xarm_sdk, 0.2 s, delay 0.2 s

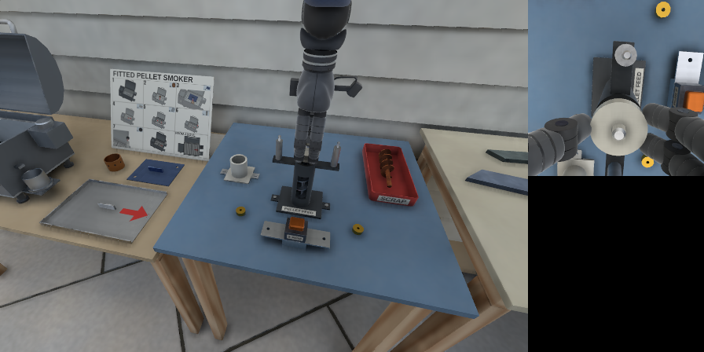R 612 114 184, 0 0 -100, -99 -17 0, 43, tips 0 -33 177, 15 33 178, -15 33 178. Base. Camera 134 30 507, 70 28 -65, 37 -93 0
arm.set_servo_cartesian([612.4, 114.4, 184.3, -179.8, -0.1, -80.2])
arm.set_gripper_position(241)
arm.move_thumb(0.0, -32.7, 176.6)
arm.move_index(15.2, 33.1, 177.8)
arm.move_middle(-15.2, 32.8, 178.3)
base.move(0.0, 0.0, 0.0)

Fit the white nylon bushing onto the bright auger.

arm.set_servo_cartesian([612.7, 114.1, 172.9, -179.9, 0.0, -80.2])
arm.set_gripper_position(157)
arm.move_thumb(0.0, -21.6, 173.6)
arm.move_index(15.2, 23.7, 175.9)
arm.move_middle(-15.2, 22.3, 176.2)
